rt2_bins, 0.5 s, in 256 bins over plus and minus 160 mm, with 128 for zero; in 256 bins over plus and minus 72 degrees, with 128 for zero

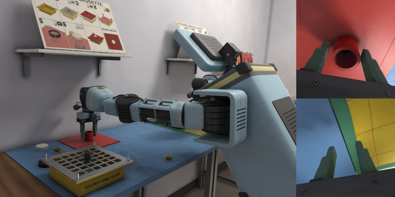R 397 -199 91, 0 -1 -100, -9 -100 1, 35. L 711 312 33, 0 0 -100, 0 -100 0, 57. Base. Camera -293 997 410, 66 -74 -15, -74 -67 4

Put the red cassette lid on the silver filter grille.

0 128 128 128 128 128 128 173 128 128 125 128 128 128 215 128 128 128
